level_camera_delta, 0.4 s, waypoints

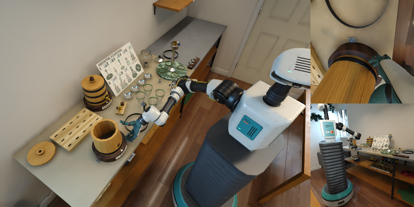R -178 903 600, -96 10 -27, 10 99 0, 96, tips 15 -36 107, 21 130 107, 4 130 108, -13 130 104, -31 124 85. Base. Camera 1857, 2 74 68, 100 -3 0

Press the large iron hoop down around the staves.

R521495498500511500500t500500500i500500500m500500500r500499501l499501498 B500500500
